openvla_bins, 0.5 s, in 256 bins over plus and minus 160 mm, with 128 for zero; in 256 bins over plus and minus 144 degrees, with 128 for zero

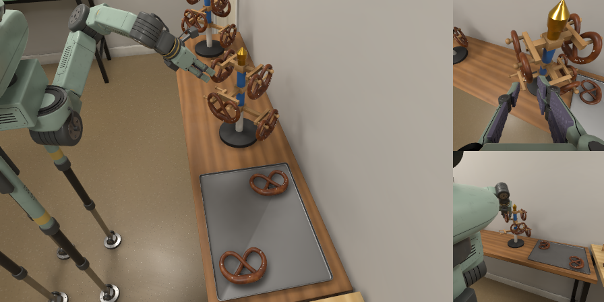R -72 -255 994, 53 21 82, 55 66 -52, 33. Base. Camera 871, 0 -67 -74

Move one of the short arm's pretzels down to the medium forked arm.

132 131 130 131 128 128 70 128 128 128
